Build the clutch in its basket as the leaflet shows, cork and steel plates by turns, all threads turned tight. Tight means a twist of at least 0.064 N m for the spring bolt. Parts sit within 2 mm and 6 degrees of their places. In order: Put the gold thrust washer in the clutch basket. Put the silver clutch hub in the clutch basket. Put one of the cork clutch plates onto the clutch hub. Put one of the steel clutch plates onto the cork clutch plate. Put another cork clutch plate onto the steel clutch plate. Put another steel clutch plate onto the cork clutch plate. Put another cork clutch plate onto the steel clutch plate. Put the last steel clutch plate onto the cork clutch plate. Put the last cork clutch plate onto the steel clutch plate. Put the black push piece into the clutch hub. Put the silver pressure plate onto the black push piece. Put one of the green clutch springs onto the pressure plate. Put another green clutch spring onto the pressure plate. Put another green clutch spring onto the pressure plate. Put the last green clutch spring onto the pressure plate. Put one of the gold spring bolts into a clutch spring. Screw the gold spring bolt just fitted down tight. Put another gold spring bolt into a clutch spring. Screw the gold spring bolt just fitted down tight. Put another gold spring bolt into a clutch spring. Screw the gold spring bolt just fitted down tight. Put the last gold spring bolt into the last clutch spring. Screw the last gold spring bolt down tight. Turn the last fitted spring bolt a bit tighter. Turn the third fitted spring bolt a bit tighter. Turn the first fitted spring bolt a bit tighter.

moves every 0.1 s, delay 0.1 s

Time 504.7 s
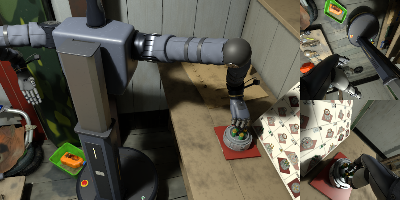C544 R600726447500600500523500403009t515530624i515564626m506544574r491540566l479539560e569617428 L355722496560509421510401496096t515512623i521394624m504394625r487393622l472396602e316634479

Rt500504501i501493500
R500500500500502500500
R500500500500503500500t500505500i501493500
R500500500500502500500t500503499
R500501500500502500500t500509497i501491497m500500499r499500499l500500499
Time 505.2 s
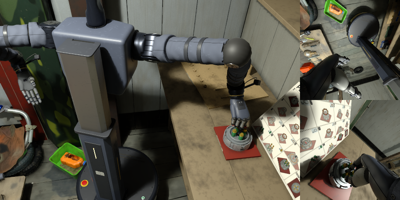C544 R600726447500600500521500402004t515532625i516558627m506544574r491540566l479539560e569617428 L355722496560509421510401496096t515512623i521394624m504394625r487393622l472396602e316634479

R500501500500503500500m500500498r499500498l500500498
Rt501511497i502491497
R500501500500502500500m500500498r500501498l500500498
R500500500500512500500
R500501500500528500500i501491497
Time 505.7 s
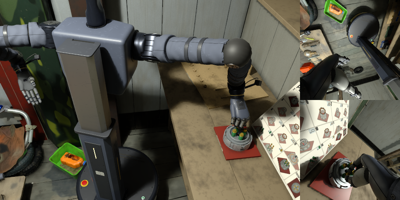C544 R600726447500600500510500401002t515534625i517557626m506544571r490541563l478539557e570618428 L355722496560509421510401496096t515512623i521394624m504394625r487393622l472396602e316634479

R500501500500533500500e505512501
R500501500500526501500t502512496i501489496m500500498r500500499l501501499
R500501500500519501500t503513496i502488496
R500500500500516500500t503515496i502487496m500500498r500500498
R500501500500516500500i502486495l500500499
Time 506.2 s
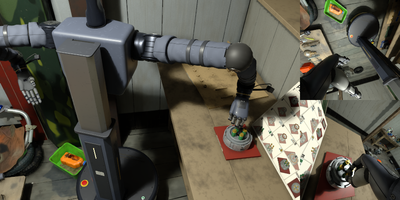C544 R600726447500600500467500406001t514534624i516556626m506544569r490541562l479540556e572622429 L355722496560509421510401496096t515512623i521394624m504394625r487393622l472396602e316634479

R500501500501516500500t504516495i503485494m500500499
R500501500501516500500t504518494i503484493m500500499r500501499l500500499
R500501500500516500500
R501501500500516500500t504520493i502482493m500500498r500501499l500500499
R501501500500516500500t505521492i503481492r500500498
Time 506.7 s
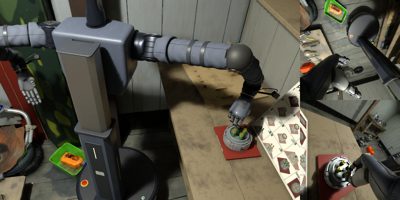C544 R600726447500600500437500422001t514534625i516556626m507544567r490542560l478540554e573624430 L355722496560509421510401496096t515512623i521394624m504394625r487393622l472396602e316634479

R500501500500512500500
Rt505523492i504479491m500500499r500500499l500501499
R501501500500501500500t505524491i504478490m500500499r500501499
Rt505525490i504477489m500500499l501501499
Ri505476489m500500499l501500499
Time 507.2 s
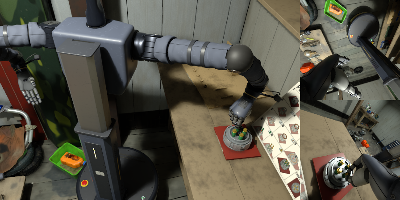C544 R600726447500600500429500430000t515535625i516556626m507544566r490542558l478541553e573625431 L355722496560509421510401496096t515512623i521394624m504394625r487393622l472396602e316634479

Rt503513496i502487496
R501501500501499500500t499500500i499500500m500500501l499500501e498502496
R500501500501498500500t500498500i500501500m500500501
R500501500500498500500t500497500i500502500
R500501500500498500500t501497500i500504500
